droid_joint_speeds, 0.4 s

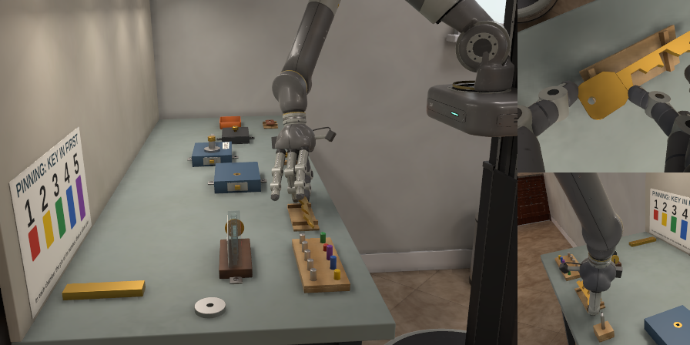R joints 31 44 20 117 9 32 -100, 514 -7 42, 1 38 -93, 49 80 33, 54, tips 0 -40 176, 30 95 176, 0 37 177, -30 102 174. Torso joints 866. Base. Camera 791 1256 504, -13 -95 -30, -99 14 -3

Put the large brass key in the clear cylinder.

[0.78, 0.08, 0.70, 0.59, 0.35, -1.26, -0.29, 0.74, 0.000, 0.000, 0.000, 0.000, 0.000, 0.000, 0.000, 0.000, 0.000, 0.000, -0.015, 0.007, 0.000, 0.000, 0.000, 0.000]
